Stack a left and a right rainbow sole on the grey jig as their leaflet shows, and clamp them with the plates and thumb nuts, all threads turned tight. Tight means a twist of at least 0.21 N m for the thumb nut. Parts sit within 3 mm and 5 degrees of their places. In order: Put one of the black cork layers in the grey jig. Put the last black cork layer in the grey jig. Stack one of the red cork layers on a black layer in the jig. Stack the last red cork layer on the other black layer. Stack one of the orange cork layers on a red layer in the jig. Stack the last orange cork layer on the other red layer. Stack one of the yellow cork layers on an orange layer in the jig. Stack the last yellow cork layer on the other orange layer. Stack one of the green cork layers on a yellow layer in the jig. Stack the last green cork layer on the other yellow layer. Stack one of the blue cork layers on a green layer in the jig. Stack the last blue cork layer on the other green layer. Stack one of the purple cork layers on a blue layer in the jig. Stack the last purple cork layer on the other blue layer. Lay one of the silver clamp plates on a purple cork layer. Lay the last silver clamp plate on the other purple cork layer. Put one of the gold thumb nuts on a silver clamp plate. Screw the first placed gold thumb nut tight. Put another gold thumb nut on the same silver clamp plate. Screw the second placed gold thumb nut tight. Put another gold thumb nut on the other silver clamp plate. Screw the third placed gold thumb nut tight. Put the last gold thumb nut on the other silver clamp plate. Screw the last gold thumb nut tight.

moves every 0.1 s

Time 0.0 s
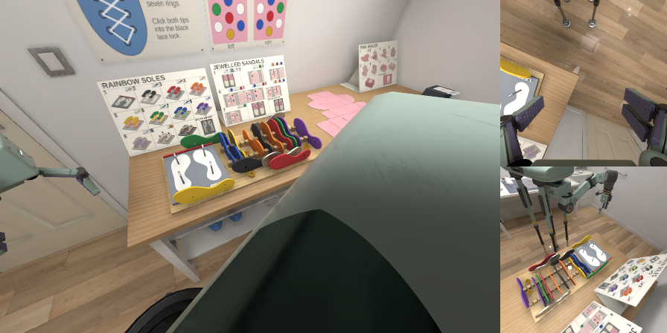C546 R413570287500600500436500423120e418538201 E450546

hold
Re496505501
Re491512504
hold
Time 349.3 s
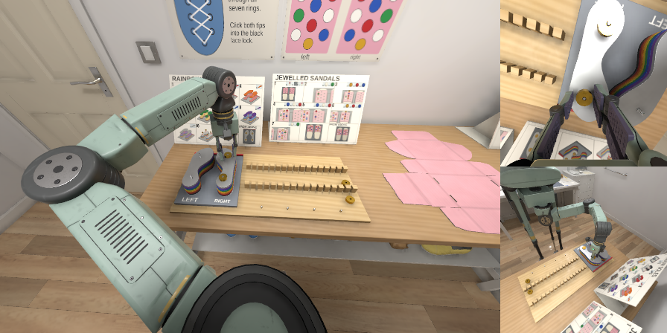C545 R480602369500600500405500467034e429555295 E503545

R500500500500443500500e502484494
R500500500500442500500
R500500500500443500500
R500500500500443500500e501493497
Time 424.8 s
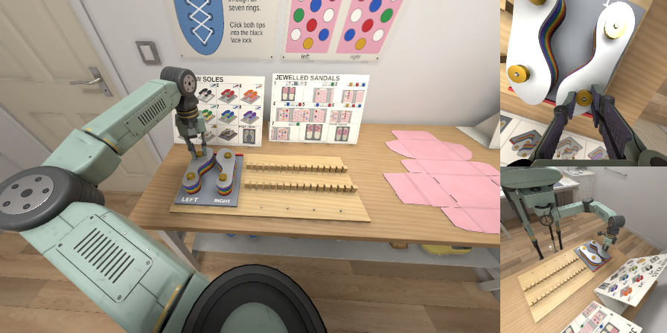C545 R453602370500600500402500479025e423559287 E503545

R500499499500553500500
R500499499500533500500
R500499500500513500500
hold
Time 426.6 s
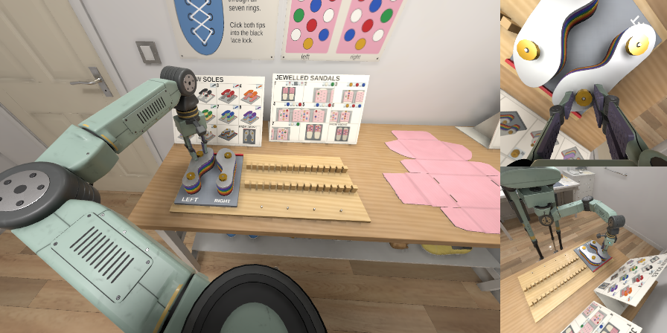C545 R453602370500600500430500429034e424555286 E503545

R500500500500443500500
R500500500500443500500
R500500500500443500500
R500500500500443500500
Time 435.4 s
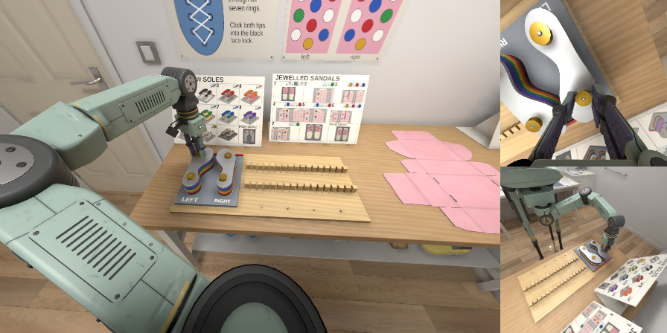C545 R453602370500600500418500557026e428542283 E503545

R500500500500524500500
R500500500500546500500
R500500500500555500500e493518503
R500500500500558500500
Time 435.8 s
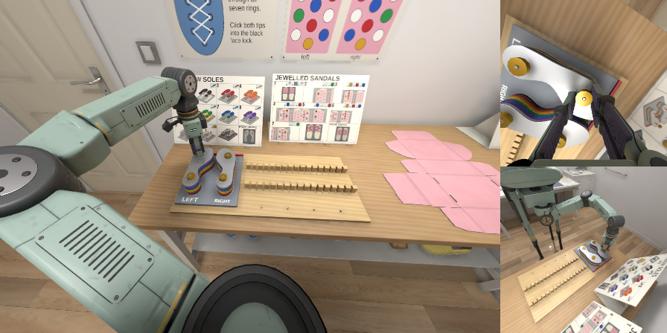C545 R453602370500600500469500595025e426547284 E503545

R500500501500557500500
R500500501500556499500
R500500501500556499500
R500499501500556500500
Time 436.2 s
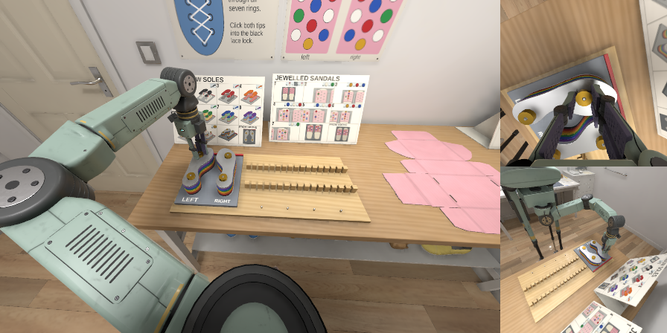C545 R453602370500600500550500587025e424553285 E503545

R501499501500556500500
R501499500500557500500
R501499500500558500500
R501499500500557500500
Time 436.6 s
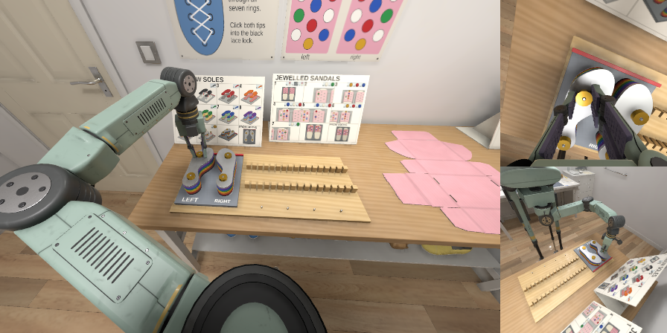C545 R453602370500600500598500521025e423557286 E503545

R501499500500557500500e500503501
R501499500500557500500e501497500
R501499500500557500500
R501499500500557500500
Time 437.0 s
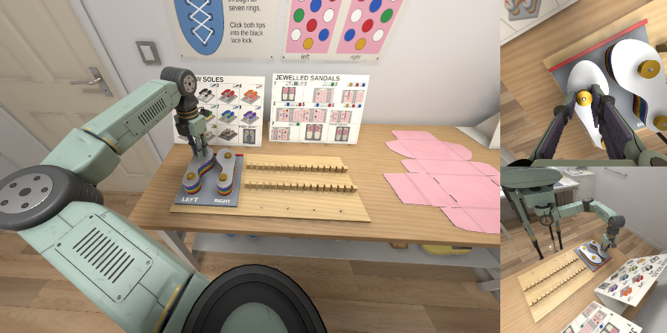C545 R453602370500600500581500441025e423558286 E503545

R501499500500558500500e500500500
R501499499500557500500e501494499
R501499499500556500500
R501499499500556500500
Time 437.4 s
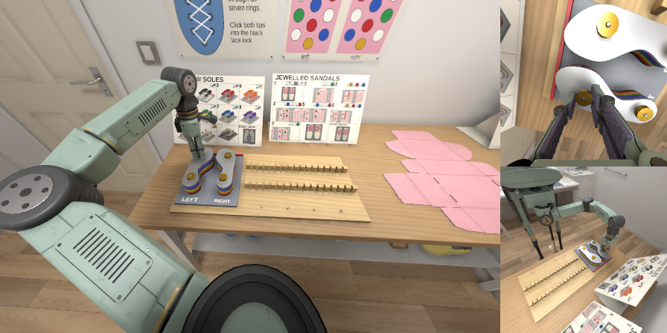C545 R453602370500600500511500401025e423558286 E503545

R501499499500558500500e500497498
R500499499500557500500e501493498
R500499499500558500500
R500499499500558500500
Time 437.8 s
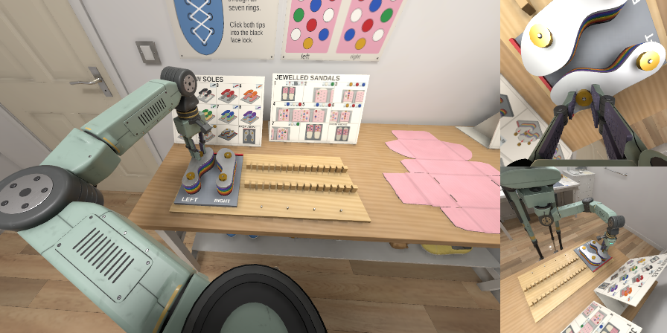C545 R453602370500600500433500426025e423558286 E503545

R500499499500557500500e500496498
R500499499500556500500
R500499499500556500500
R500499500500552500500
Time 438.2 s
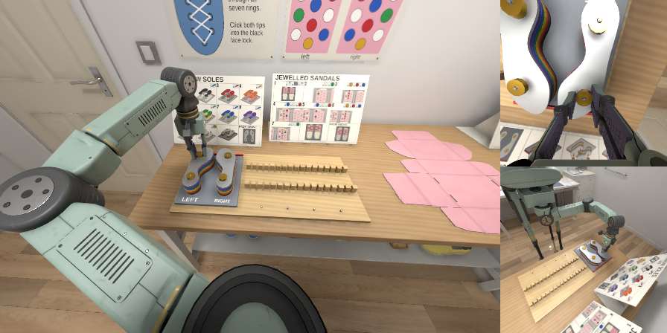C545 R453602370500600500400500498025e423559286 E503545

R500499500500534500500
R500499500500513500500
R499499500500502500500
hold
hold
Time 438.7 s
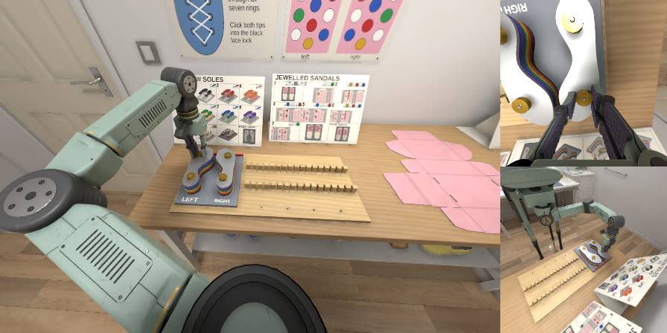C545 R453602370500600500402500519025e423561287 E503545

R500499500500498500510
R500500500500492500509
R500500500500474500500e501492498
R500500500500455500500
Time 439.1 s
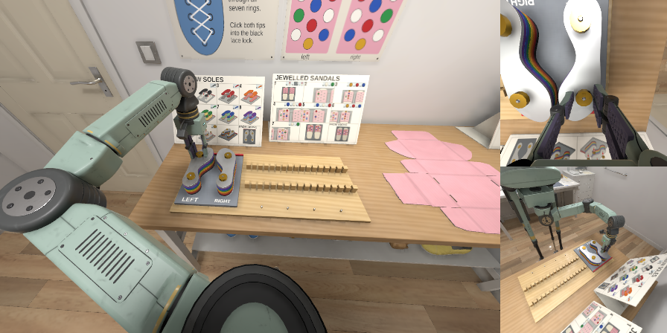C545 R453602370500600500400500502034e423559287 E503545

R500500500500445500500
R500500500500443500500
R500500500500443500500
R500500500500442500500
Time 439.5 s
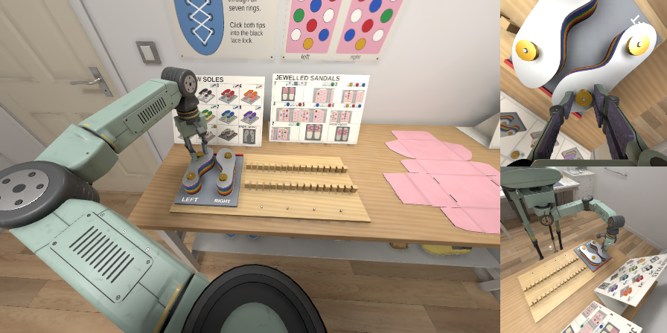C545 R453602370500600500430500429034e424555286 E503545

R500500500500442499500
R500500500500443500500
R500500500500444500500
R500500500500443500500
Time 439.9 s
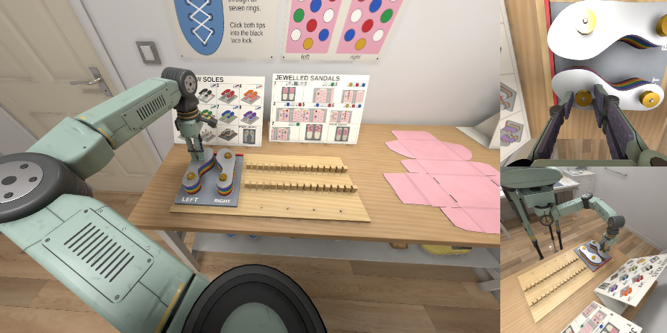C545 R453602370500600500506500400034e425550285 E503545

R500499500500443500500e502492497
R500499500500443500500e500499499
R500500500500443500500
R500500500500442500500e499501499
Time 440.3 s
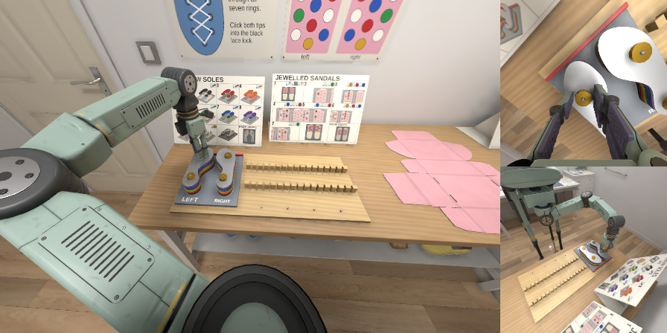C545 R453602370500600500578500438034e426548284 E503545

R500500500500443500500
R500501500500443500500e500499499
R500500500500443500500e499504500
R500500500500443500500
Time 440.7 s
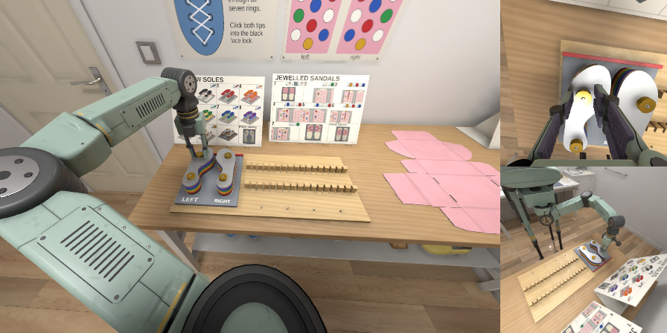C545 R453602370500600500598500517034e425548284 E503545

R500500500500444500500e502494499
R500499500500447500466e499502500
R500500500500468500500
R500501500500494500500
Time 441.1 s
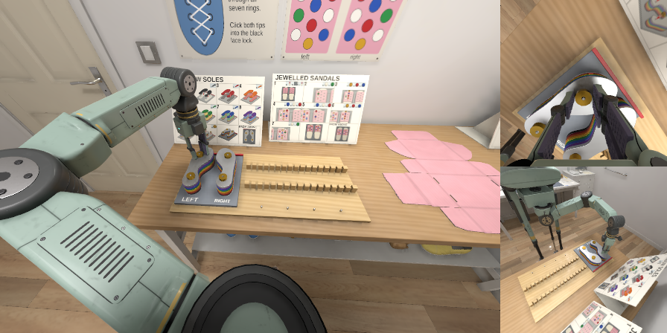C545 R453602370500600500565500576029e425548284 E503545

R500500500500524500500
R500499500500546500500
R500499501500555500500
R501499501500558500500
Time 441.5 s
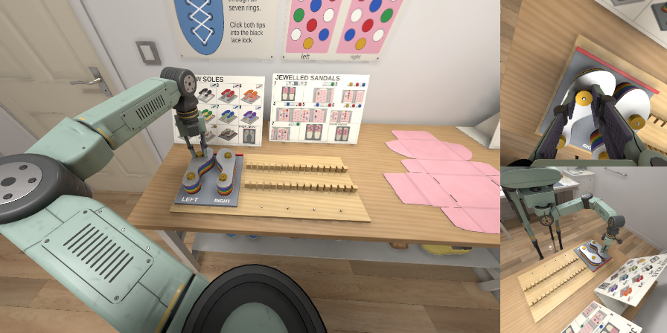C545 R453602370500600500595500531025e425552285 E503545

R501499501501556500500
R501499500501557500500
R501499500500558500500
R501499500500557500500
